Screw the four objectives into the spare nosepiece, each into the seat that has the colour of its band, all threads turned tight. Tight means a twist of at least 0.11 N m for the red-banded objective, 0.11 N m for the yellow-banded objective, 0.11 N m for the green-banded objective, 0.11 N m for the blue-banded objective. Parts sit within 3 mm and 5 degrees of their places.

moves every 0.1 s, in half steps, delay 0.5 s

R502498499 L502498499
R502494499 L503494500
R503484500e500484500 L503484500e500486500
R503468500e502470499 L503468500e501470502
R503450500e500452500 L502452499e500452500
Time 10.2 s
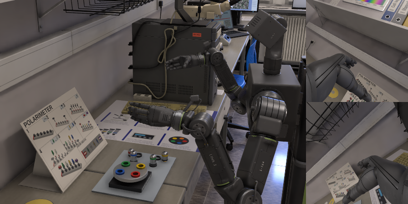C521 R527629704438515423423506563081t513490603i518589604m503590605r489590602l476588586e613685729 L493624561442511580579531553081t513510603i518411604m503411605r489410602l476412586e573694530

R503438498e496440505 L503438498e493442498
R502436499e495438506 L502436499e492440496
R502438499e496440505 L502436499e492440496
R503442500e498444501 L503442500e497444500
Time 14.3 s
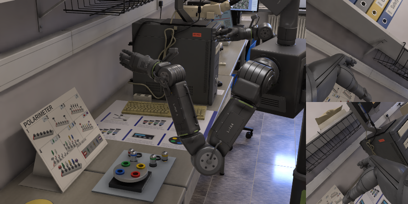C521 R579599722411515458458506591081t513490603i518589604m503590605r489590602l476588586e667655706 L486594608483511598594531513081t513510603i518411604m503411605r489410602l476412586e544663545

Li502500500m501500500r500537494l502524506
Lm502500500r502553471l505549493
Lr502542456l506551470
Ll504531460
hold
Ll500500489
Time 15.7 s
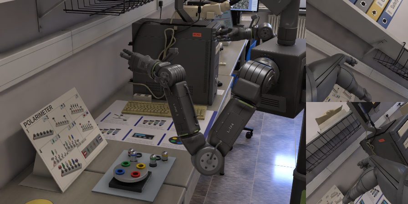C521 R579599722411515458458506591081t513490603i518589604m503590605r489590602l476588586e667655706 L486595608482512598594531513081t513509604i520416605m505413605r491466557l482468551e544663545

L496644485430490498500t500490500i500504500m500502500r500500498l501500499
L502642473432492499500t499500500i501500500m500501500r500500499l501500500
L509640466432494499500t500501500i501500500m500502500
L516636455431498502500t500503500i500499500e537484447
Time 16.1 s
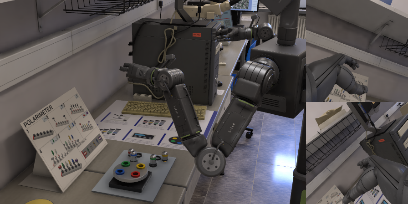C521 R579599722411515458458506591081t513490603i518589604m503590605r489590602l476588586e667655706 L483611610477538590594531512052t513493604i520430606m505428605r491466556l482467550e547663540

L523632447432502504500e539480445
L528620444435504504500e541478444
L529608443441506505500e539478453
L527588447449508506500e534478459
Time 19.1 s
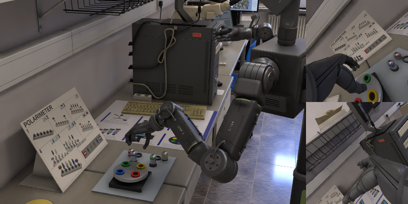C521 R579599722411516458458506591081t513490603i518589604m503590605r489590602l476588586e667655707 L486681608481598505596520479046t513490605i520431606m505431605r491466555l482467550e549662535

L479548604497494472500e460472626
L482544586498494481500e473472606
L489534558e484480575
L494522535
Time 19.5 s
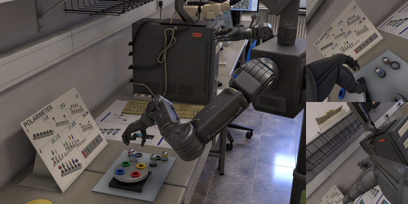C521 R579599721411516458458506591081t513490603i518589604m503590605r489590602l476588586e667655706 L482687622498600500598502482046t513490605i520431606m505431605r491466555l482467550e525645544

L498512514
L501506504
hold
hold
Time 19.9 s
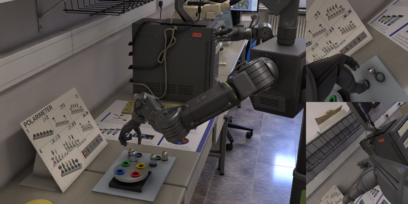C521 R579599722411515458458506591081t513490603i518589604m503590605r489590602l476588586e667655706 L479696640517598497597483486046t513490605i520431606m505431605r491466555l482467550e517640565

hold
L500512500t500497500i500503500m500503500
L498524501t500495500i500505500m500505500
L498536501
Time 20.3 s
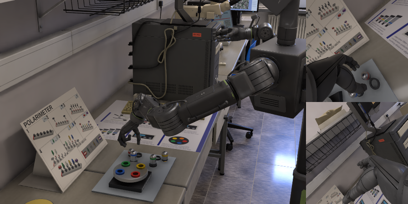C521 R579599722411515458458506591081t513490603i518589604m503590605r489590602l476588586e667655706 L478699645519598497597481487046t513490605i520431606m505431605r491466555l482467550e516639571

L500540500t500491499i500504499m500504499l500500499
L502534499t500499500i500501500m500501500l500499500
L500526497l500499500
Ll500500501
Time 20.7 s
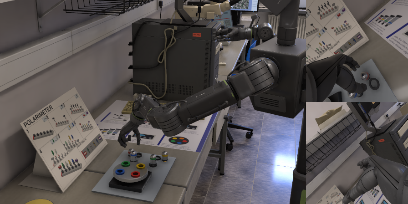C521 R579599722411515458458506591081t513490603i518589604m503590605r489590602l476588586e667655706 L478700645518598497597481487044t513489605i520432606m505433605r491466555l482467550e516639571

L502506499
hold
hold
hold
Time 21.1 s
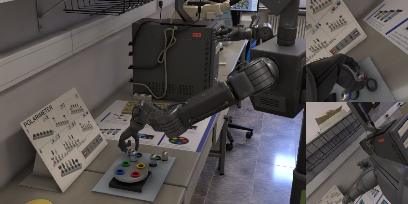C521 R579599722411515458458506591081t513490603i518589604m503590605r489590602l476588586e667655706 L478707645519598497597481487034t513483604i520437605m505437605r491466555l482467550e518641573

Lt500494500i500506500m500505500
hold
Li500506500m500505500
Lt500495500i500506500m500505500
Lt500495500i500506500m500505500
Li500506500m500505500
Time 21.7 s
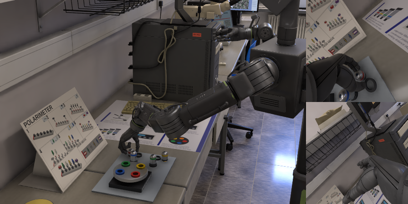C521 R579599722411515458458506591081t513490603i518589604m503590605r489590602l476588586e667655706 L478708645518598497597481487036t513485605i520436606m505436605r491466555l482467550e518642573

Lt500497499i500502499m500501499
Lt501490497i499504498m500503498r500500499l500500498
Lt501484495i499506497m500505497r500500497l501500498
Lt502484495i499508497m500507497
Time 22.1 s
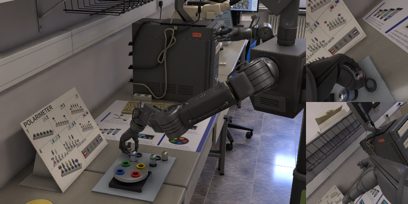C521 R579599722411515458458506591081t513490603i518589604m503590605r489590602l476588586e667655706 L478708645518598497597481487024t513479605i520443606m505442605r491466555l482467550e518642573

L502484496500496500500i499509498l501499498
L502458493500490500500t501486496r500500498l501500498
L503432478500472500500r500500498e481468482
L506416455502448499500r500500498l500500498e464432472
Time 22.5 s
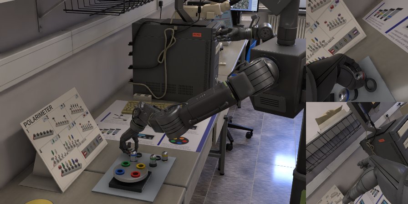C521 R579599722411515458458506591081t513490603i518589604m503590605r489590602l476588586e667655706 L478708645518598497597481487021t513478605i520445606m505444605r491467555l482467550e518642573

L510416427502426499500e448382464
L512428400499414498500t502486496r500500498l500500498e447352460
L512446380499408498500e458348461
L512462368498406497500e476368458
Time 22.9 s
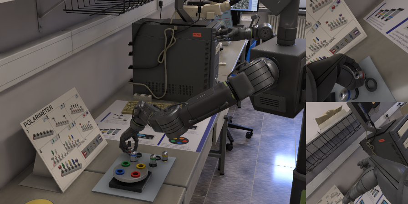C521 R579599722411515458458506591081t513490603i518589604m503590605r489590602l476588586e667655706 L478706645519598498598481489019t513476604i521445605m505444605r492466552l482467547e518642573

L514472366498406497500r500499498l500499499e488392461
L516480365498406497500e497414457
L517488367499408498500e503436450
Re502496496 L517494367499408498500e509452446
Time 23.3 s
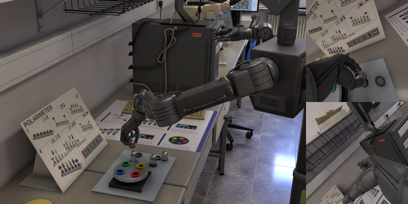C521 R579599722411515458458506591081t513490603i518589604m503590605r489590602l476588586e667655706 L479693636518598506596481523019t512477604i521445606m505444605r492467550l482467545e511626567

L517500374499412498500r500499499l500499499e514468442
L517504384498418497500e515482446
L515512404498430497500e513494455
L511520429499448498500
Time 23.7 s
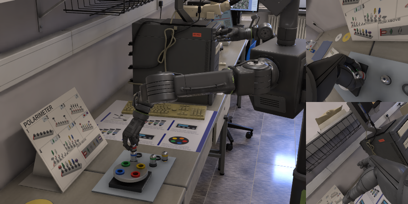C521 R579599722411515458458506591081t513490603i518589604m503590605r489590602l476588586e667655707 L481687615513598514570481568019t513477604i521445606m505444605r492466548l482466544e508606559

L508522454497466500500r499499500
L505518476
L503510490
L502504499500498500500
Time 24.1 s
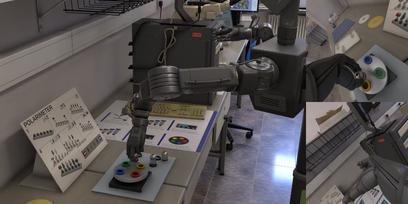C521 R579599722411515458458506591081t513490603i518589604m503590605r489590602l476588586e668655706 L484687594505598519528480594019t513477604i521445606m505444605r492465547l482465543e510600549

L502500499
hold
hold
L500504500494500502500
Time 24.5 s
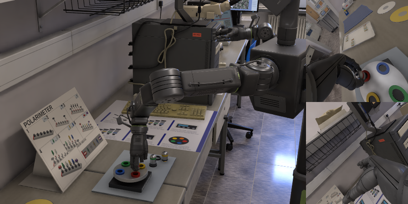C521 R579599722411516458458506591081t513490603i518589604m503590605r489590602l476588586e668655707 L485691585501598519504481598019t513477604i521445606m505444605r491465547l482465543e511601544

L500508503489500506500
L501512502488500504500
L501510502
L502508499
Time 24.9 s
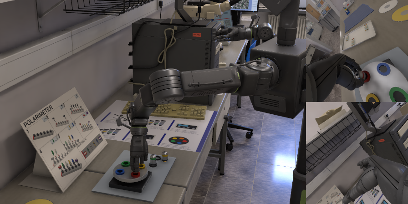C521 R579599722411515458458506591081t513490603i518589604m503590605r489590602l476588586e668655707 L485691584501598519503481598019t513477604i521445606m505444605r491464547l482465543e511601544

L502506499500504500500
L502504496501518502500
L502502496501538502500
L503502498500574500500e507488480
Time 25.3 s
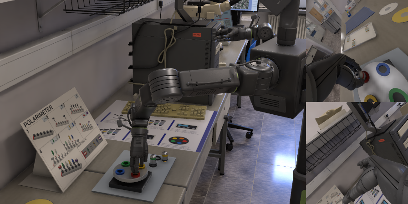C521 R579599722411515458458506591081t513490603i518589604m503590605r489590602l476588586e668655707 L484693585499599514503487599019t513477604i521445606m505444605r491464547l482465543e510602547

L502502499500606500500
L503502500500628500500e523506435
Re498500504 L502502503502638499500e538532408
L502502503500640500500e553544395
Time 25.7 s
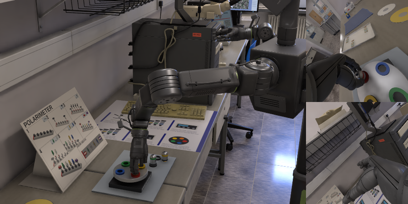C521 R579599722411515458458506591081t513490603i518589604m503590605r489590602l476588586e668655707 L484694584499599513509487599019t514477604i521445606m505444605r491464547l482465543e510602548

L501502502500642500500e559542400
L500500500500640500500t501487497i498510497m500508498
L502500499500642497500
L502500499499642496500
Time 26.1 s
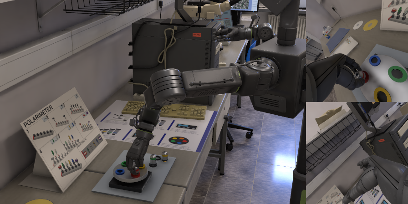C521 R579599722411515458458506591081t513490603i518589604m503590605r489590602l476588586e668655707 L484694585507599511562487577019t514477604i521445606m505444605r491464547l482465543e512601542

L504502499499640496500
L504502499498636497500
L504502499499632498500
L504502499498628501500
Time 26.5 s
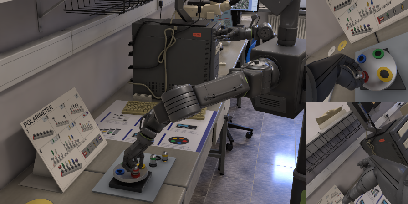C521 R579599721411515458458506591081t513490603i518589604m503590605r489590602l476588586e667655707 L484694585515599502599485508020t513477604i520445606m505444605r491464547l482465543e521607526

L504502499498628501500
L503502498500630500500
L505502496500634500500
L505502496502638499500
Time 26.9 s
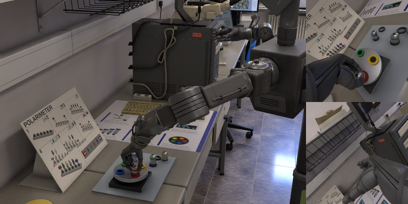C521 R579599722411515458458506591081t513490603i518589604m503590605r489590602l476588586e667655707 L484694585514598488573481435020t513477605i520445605m505444605r491464547l482465543e526606519

L505502496502640499500
L504502495502642499500
L504502495500642500500e462510566
L502502496500640500500
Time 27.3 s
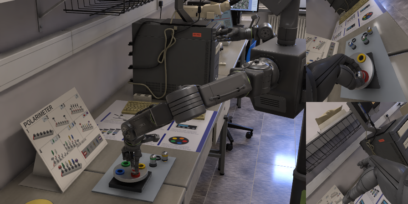C521 R579599722411515458458506591081t513490603i518589604m503590605r489590602l476588586e668655707 L485694585502598480509480402020t513477605i520445605m505444605r491464547l482465543e524606521

L501502494498640501500e466498568
L501502494498640501500
L499502496498642501500e475490559
L499502496499642498500e478484554
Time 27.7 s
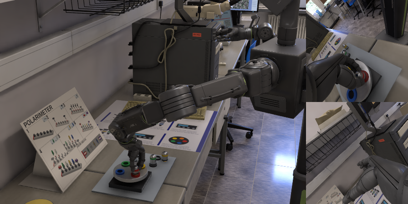C521 R579599722411515458458506591081t513490603i518589604m503590605r489590602l476588586e667655707 L485694585487598486436481426020t513477605i520445605m505444605r491464547l482465543e519609529

L498502497497640500500
L498502497498612501500t500485495i499508497m500506498e489486528
L499500498500568500500
L499500498500530500500
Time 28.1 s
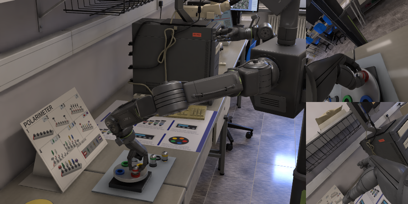C521 R579599722411515458458506591081t513490603i518589604m503590605r489590602l476588586e667655706 L485694584481598500402481495020t513477605i520446605m505444605r491464547l482465543e514609539

hold
hold
Lt501486496i498507498
L500502500500498500500t500493498i499504499m500503499
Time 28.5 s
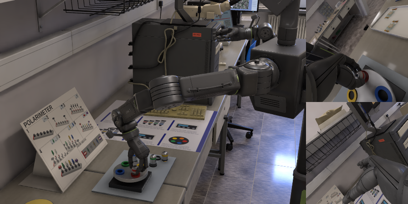C521 R579599722411515458458506591081t513490603i518589604m503590605r489590602l476588586e667655707 L485694584485598512424481563020t514478605i520446605m505444605r491464547l482465543e511607546

L500502500500494500500t500501500i501500500m500500501
L500502500500482500500i500499500m500499500
L503500500501466502500t500502500i500498500m500498500
L503500500501428502500t500502500i500498500m500498500
L503500500500390500500t500503500i500497500m500497500e507504482
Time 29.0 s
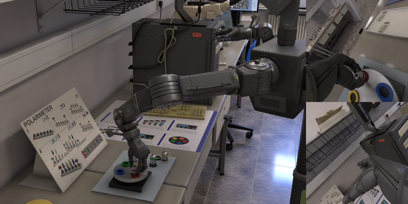C521 R579599722411515458458506591081t513490603i518589604m503590605r489590602l476588586e667655707 L484694584487598513429481568020t513477604i520446605m505444605r491464547l482465543e510606547

L503498500500362500500t500503500i500497500m500497500
L501498502500352500500r500500501l500500501
L501498502500350500500m500499500r500500503l501502502
L501498502502350499500r500501503l500501502e527498439
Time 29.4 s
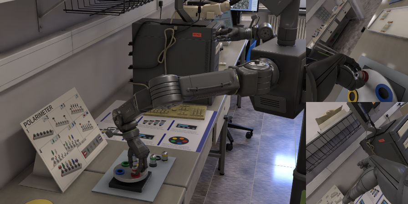C521 R579599722411515458458506591081t513490603i518589604m503590605r489590602l476588586e667655707 L484694584486598512424482562023t513479604i521444605m505442605r491464547l482465543e511606547

L501496502502350499500i499499500r500501506l501502504
L500496500503348500500l500501504
L500498500503348500500r500501504l500500503
L500498500503350500500r500501502l500500502
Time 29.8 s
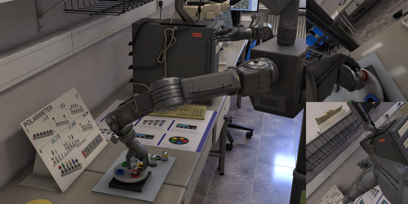C521 R579599722411515458458506591081t513490603i518589604m503590605r489590602l476588586e667655706 L484694584481598499402481498030t513482604i521440605m506439605r491464547l481465543e512607542

L500498500503356500500r500500501
L501496502503362500500r500500501l501500501
L501496502503368500500l501500501e531506464
L502496503503370500500
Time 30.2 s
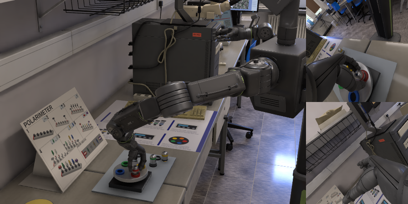C521 R579599722411515458458506591081t513490603i518589604m503590605r489590602l476588586e668655706 L484694584488598484439480423031t513482604i520439605m506439605r491466553l482467547e517607531

L501498502503366500500
L500498500501360502500
L498498497501352502500
L498498497500350503500
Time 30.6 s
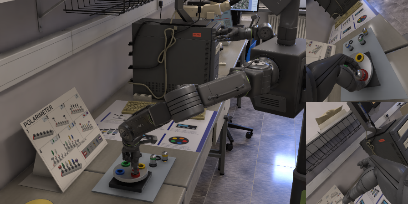C521 R579599722411515458458506591081t513490603i518589604m503590605r489590602l476588586e667655706 L484694584504598480518480404031t513482604i520439605m506439605r491466555l482467549e524606522

L498498497500348503500
L500498497498348501500
L502498496498348501500
L505500496499348498500e456502574
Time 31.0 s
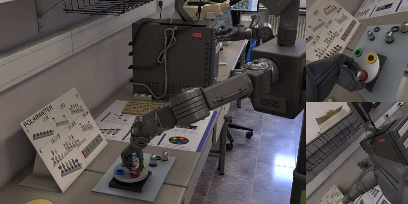C521 R579599722411516458458506591081t513490603i518589604m503590605r489590602l476588586e667655707 L485694584517598488580480444031t513482604i520439605m506439605r491466555l482467550e526607519

L506500498499348498500e451478585
L504500499497348500500e450458596
L503496498496370498500e462462579
L500494497496416498500
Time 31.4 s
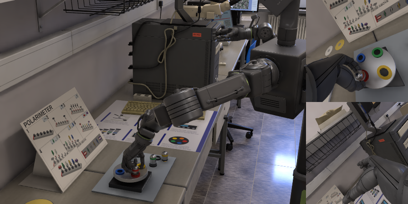C521 R579599722411516458458506591081t513490603i518589604m503590605r489590602l476588586e667655707 L484694584519598506595480525031t513482604i520439605m506439605r491466555l482467550e522610525

L502496496497460500500
hold
hold
hold
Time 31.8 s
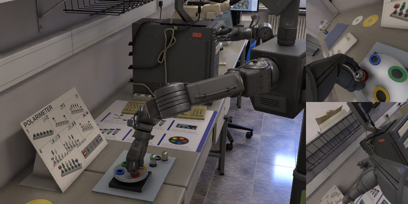C521 R579599722411515458458506591081t513490603i518589604m503590605r489590602l476588586e667655707 L485695585508598519541479589031t513482604i520439605m506439605r491466555l482467550e514608537

Lt500498500i500502500m500503500
Lt500495500i500504500m500505500
L501498502502502499500i500504500m500505500
L503498500502506499500t500496500i500504500m500505500
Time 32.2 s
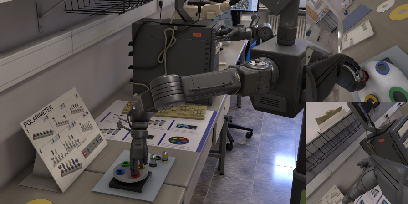C521 R579599722411515458458506591081t513490603i518589604m503590605r489590602l476588586e667655706 L484694584501598519506481598031t513483604i520439605m506439605r491466555l482467550e512605543

L502498499500518500500t500501500i500504500m500505500
L502500499500534500500t500496499i500502500m500503499
L500500500500572500500t501484496i499507498m499507497r500500498l500500499e507490480
L498500501500610500500t502473490i499511496m499511494l500500498
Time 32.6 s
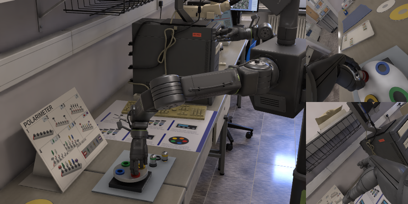C521 R579599722411515458458506591081t513490603i518589604m503590605r489590602l476588586e667655706 L484694584501598519506481598025t513480604i520441605m506442605r491466555l482467550e512605543

L500498503501638502500t502471489i498513496m499513494r500500497
L501498502501648502500t502471488i498514495m500515493l501500498e537508427
L501498502501650502500t502472489r500500498l501499498e547520417
L501498502501650502500r500500498
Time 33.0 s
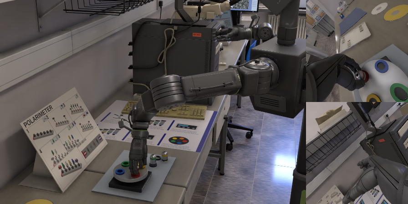C521 R579599722411515458458506591081t513490603i518589604m503590605r489590602l476588586e667655706 L484694584504598519518481597022t513479604i520444605m505445606r491466555l482467550e512605542

L502498503501650502500r500500498l500500498
L504498502500650500500
L504498502500646500500r500500498l500500498
L504498502503640500500
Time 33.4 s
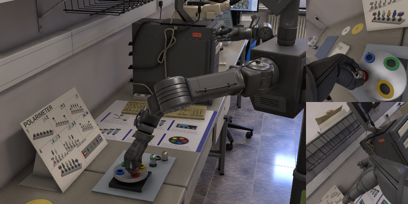C521 R579599722411515458458506591081t513490603i518589604m503590605r489590602l476588586e667655706 L484694584516598511580481556019t514476604i520444605m505444605r491466553l482467547e515604535

L506498501503634500500
L504498499503630500500r500499498l500499499
L504498499503628500500e492508513
L504498499502630499500
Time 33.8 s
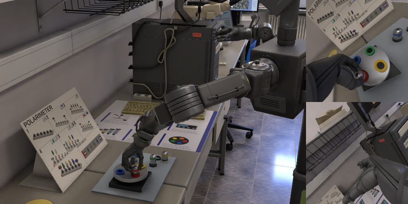C521 R578599722411516458458506591081t513490603i518589604m503590605r489590602l476588586e667655707 L484694584519598494595480474019t513476604i520444605m505444605r491466551l482467545e523606522

L504498499502634499500
L504498499502640499500
L504498499502646499500
L506498498502650499500e460510566
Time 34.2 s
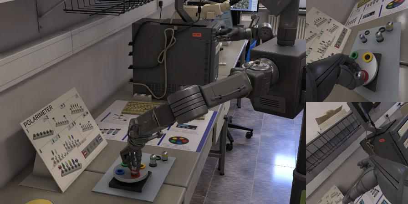C521 R578599722411516458458506591081t513490603i518589604m503590605r489590602l476588586e667655707 L484694584509598483548480414019t513476604i520444605m505443605r492466549l482466544e525606520

L506500498500650497500
L505500496499650498500e461502575
L505498496499650498500
L504498495498650501500e470494566
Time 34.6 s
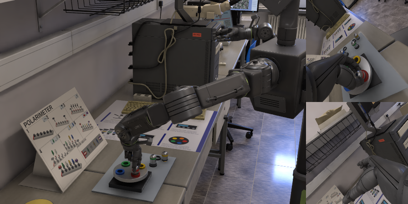C521 R579599722411515458458506591081t513490603i518589604m503590605r489590602l476588586e667655707 L484694584494598481473480406019t513475604i520444605m505443605r492465548l482465543e522608524

L502498496498650501500e475486559
L502498496498650501500e480478550
L502498496500636500500
L500498497500592500500
